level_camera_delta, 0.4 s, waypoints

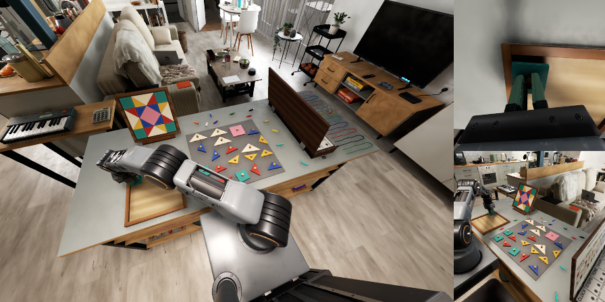R -463 687 335, -8 99 12, 85 1 53, 12. Base. Camera 736, 0 81 59, 100 0 0

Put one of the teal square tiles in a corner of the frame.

R506508501500500500488 B500500500
